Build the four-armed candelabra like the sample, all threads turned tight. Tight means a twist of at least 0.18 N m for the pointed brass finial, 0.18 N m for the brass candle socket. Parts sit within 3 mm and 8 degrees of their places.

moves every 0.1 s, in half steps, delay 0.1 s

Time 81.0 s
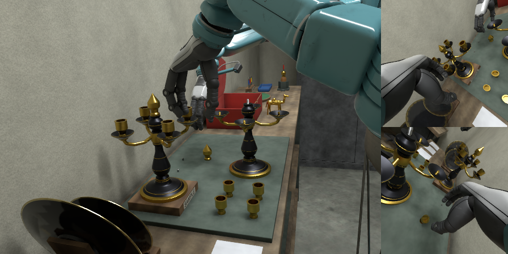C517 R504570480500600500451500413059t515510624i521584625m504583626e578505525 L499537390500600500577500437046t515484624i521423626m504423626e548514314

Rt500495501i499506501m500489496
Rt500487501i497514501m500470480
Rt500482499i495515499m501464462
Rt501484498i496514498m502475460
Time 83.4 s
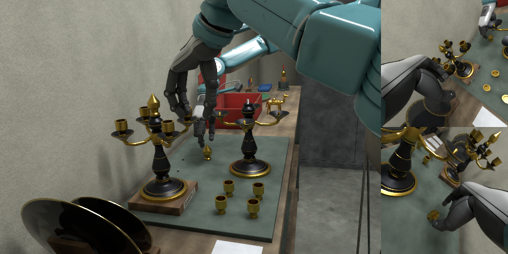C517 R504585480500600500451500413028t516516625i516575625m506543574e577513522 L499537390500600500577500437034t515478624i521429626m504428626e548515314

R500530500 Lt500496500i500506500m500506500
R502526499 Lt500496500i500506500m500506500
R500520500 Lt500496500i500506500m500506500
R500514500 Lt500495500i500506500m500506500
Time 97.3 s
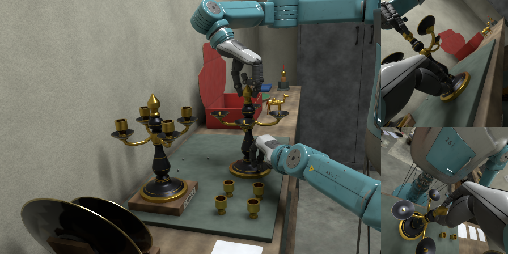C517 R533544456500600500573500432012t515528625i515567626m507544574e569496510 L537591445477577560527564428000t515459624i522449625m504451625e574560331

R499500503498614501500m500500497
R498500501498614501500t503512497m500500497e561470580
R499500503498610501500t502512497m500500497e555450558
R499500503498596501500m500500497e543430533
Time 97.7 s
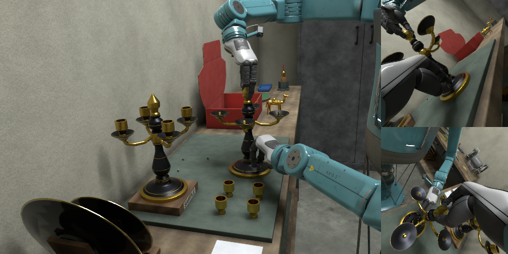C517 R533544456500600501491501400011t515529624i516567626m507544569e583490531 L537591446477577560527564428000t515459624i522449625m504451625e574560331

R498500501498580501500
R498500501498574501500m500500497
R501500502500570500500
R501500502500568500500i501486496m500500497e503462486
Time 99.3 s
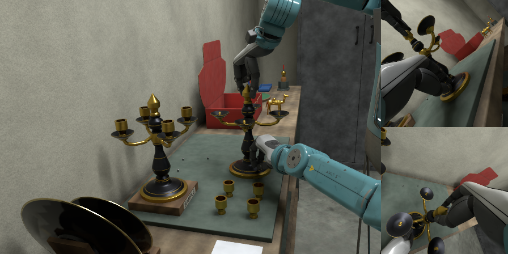C517 R533544456500600500462500593012t515528625i515565625m507544563e569473495 L537591445477577560527564428000t515459624i522449625m504451625e574560331

hold
hold
R498500501t500509498i501492498m500501499
R498500501500490500500t500502500i500498500m500501500
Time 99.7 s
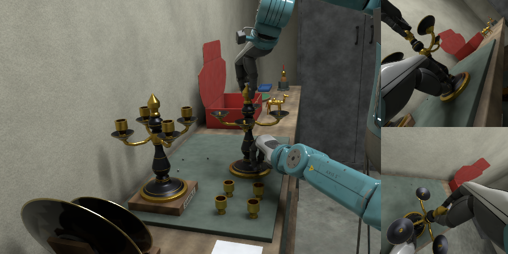C517 R533544456500600500466500594012t515527625i515565625m507544563e569473495 L537591446477577560527564428000t515459624i522449625m504451625e574560331

R498500501500452500500t500499500i500501500m500500501
R500500500500412500500t500499500i500501500m500499501
R501502502500392500500t500499500i500502500e533482580
R501500502500386500500t500498500i500503500
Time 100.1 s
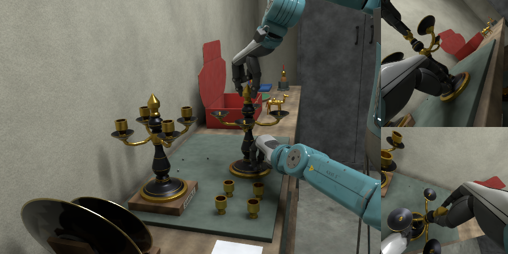C517 R532545456500600500423500564016t516525625i515567626m507544564e573470505 L537591446477577560527564428000t515459624i522449625m504451625e574560331

R502500499500384500500t500497500i500503500
R502500499500384500500e551510594
R503502501499386498500t500499500m500500503
R502500499499388498500t499501500m500500506e547508566
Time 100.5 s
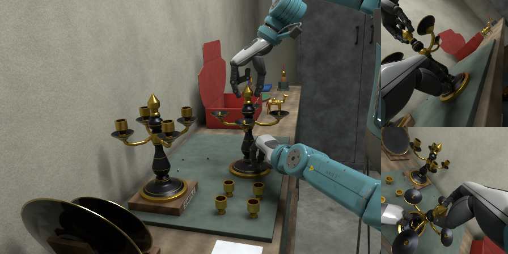C517 R533545456501600501401501486020t516522625i515570626m507544565e583472524 L537591446477577560527564428000t515459624i522449625m504451625e574560331

R500500500498404501500m500499507e535498540
R498498501498420501500t500501499m499500506
R498498501498430501500t500501499m499499503
R496498500498430501500m500500502e499554524
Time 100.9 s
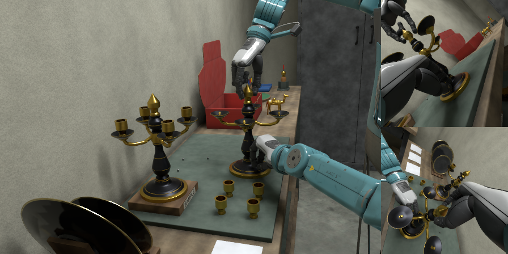C517 R533545456500600501428501430018t515524624i515570626m506543572e588473530 L537591445477577560527564428000t515459624i522449625m504451625e574560331

R498500501500428500500m500500502
R501502502500426500500
R502500499500418500500m500501501
R499500498500406500500
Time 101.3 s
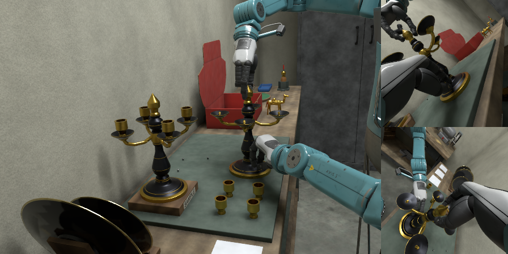C517 R533544457500600501475501403018t515524624i515570626m506543574e584488532 L537591446477577560527564428000t515459624i522449625m504451625e574559331

R499500498500396500500
R499502498500390500500e442532426
R502502499500386500500
R500500500501386502500e447506402
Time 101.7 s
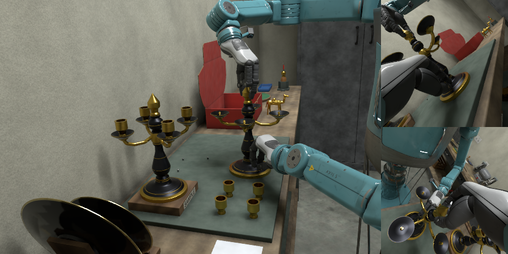C517 R533545456500600500542500409018t515524624i515570626m506544574e576495522 L537591446477577560527564428000t515459624i522449625m504451625e574560331

R500500500501406502500
R500500500503450501500
R501500502
hold
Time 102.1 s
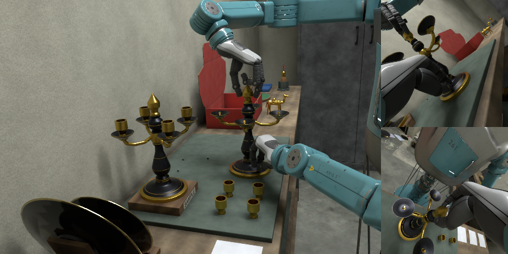C517 R533544456500600499582499443018t515524624i515570626m506544574e568496507 L537591445477577560527564428000t515459624i522449625m504451625e574560331

hold
Rt500504500i500493499
hold
Rt500504500i500494500
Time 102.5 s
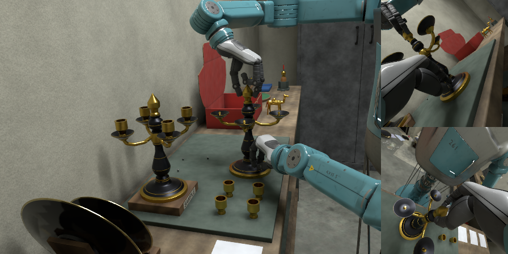C517 R533544456500600500582500443014t515527624i515567625m506544574e568496506 L537591446477577560527564428000t515459624i522449625m504451625e574560331

R498500501500510500500t500504500i501500500
R498502501500548500500t500502500i501496499
R500502500500588500500t500506498i501490497m500500498e538494582
R501500502500610500500t501511497i502485496m500500497
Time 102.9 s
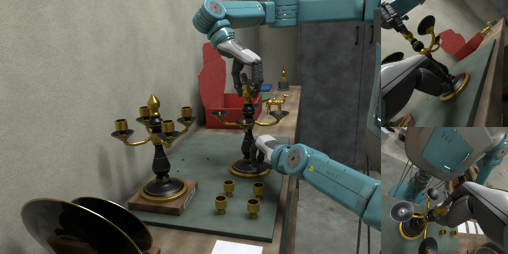C517 R533545456500600501559501419012t515528624i515567625m506544574e572496515 L537591445477577560527564428000t515459624i522449625m504451625e574560331

R499500503500614500500m500500497e559480591
R499500503498612501500t503511497i502486496m500500497
R499498503498608501500m500500497e555450558
R499498503498596501500m500500497e543430533
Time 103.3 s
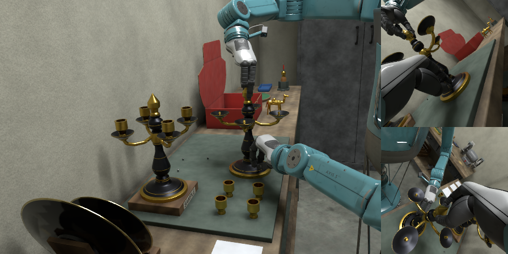C517 R533545456500600501492501400011t515529624i516566625m507544570e580492528 L537591445477577560527564428000t515459624i522449625m504451625e574560331

R498498501498582501500t501511497m500500497
R501498502498574501500e520420490
R501498502500570500500m500500497
R503500501500566500500e502464484
